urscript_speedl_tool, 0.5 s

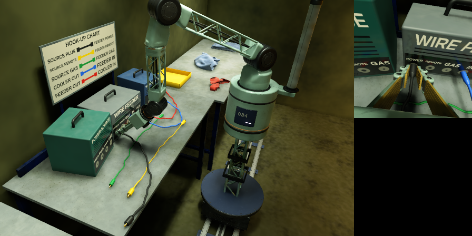R -294 931 1321, -65 70 28, 39 0 92, 24. Base. Camera 1006, 2 53 85, 100 -4 0

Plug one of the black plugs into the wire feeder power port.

speedl(in_tool([-0.001, -0.001, 0.000, 0.00, 0.00, 0.01]), a=5)
rq_move(189)
set_base([0.000, 0.000, 0.000])
